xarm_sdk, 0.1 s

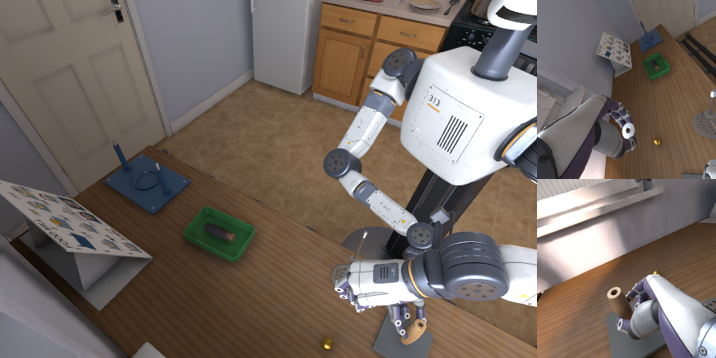R 417 318 82, 14 78 -60, 98 -17 0, 14, tips 15 26 124, 15 67 125, 6 44 68, -9 41 60, -21 40 55. L 562 240 282, 0 0 -100, -75 67 0, 22, tips 15 -28 125, 24 -66 125, 6 -65 125, -10 -43 56, -22 -42 51. Base. Camera 829 372 854, -31 -61 -73, -89 45 0
right.set_servo_cartesian([417.0, 318.3, 82.1, 179.9, -52.8, 80.1])
right.set_gripper_position(128)
right.move_thumb(14.5, 25.9, 124.0)
right.move_index(15.3, 66.7, 125.3)
right.move_middle(6.3, 43.9, 68.3)
right.move_ring(-9.5, 40.5, 60.5)
right.move_little(-20.9, 39.6, 54.6)
left.set_servo_cartesian([562.3, 240.2, 282.1, 179.8, -0.2, -131.7])
left.set_gripper_position(199)
left.move_thumb(14.9, -27.9, 124.6)
left.move_index(23.7, -65.6, 124.8)
left.move_middle(5.7, -65.1, 125.2)
left.move_ring(-10.1, -42.7, 55.8)
left.move_little(-21.8, -41.8, 50.8)
base.move(0.0, 0.0, 0.0)

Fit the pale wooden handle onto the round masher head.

right.set_servo_cartesian([416.3, 318.6, 106.2, 179.9, -52.9, 80.1])
right.set_gripper_position(5)
right.move_thumb(16.7, 39.5, 120.5)
right.move_index(17.1, 52.7, 121.3)
right.move_middle(6.3, 43.9, 65.8)
right.move_ring(-10.1, 41.1, 57.7)
right.move_little(-20.8, 40.1, 52.8)
left.set_servo_cartesian([562.2, 240.2, 282.3, 179.8, -0.2, -131.7])
left.set_gripper_position(66)
left.move_thumb(15.2, -38.0, 122.3)
left.move_index(22.4, -61.1, 123.3)
left.move_middle(5.7, -59.7, 123.3)
left.move_ring(-10.2, -42.9, 55.6)
left.move_little(-21.4, -41.8, 50.7)
